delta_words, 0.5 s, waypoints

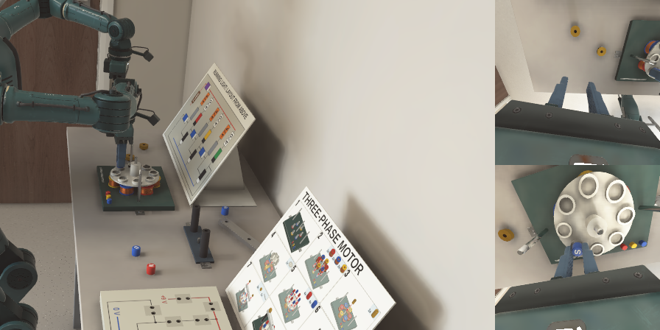R -250 823 1778, 0 100 0, 26 0 -97, 18. L -303 719 2009, 0 100 0, 6 0 -100, 37. Base. Camera 896, 5 41 91, 99 -13 0

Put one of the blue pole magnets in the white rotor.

R down 6 tipleft 1 close 18 L down 1 away 1 B500500500
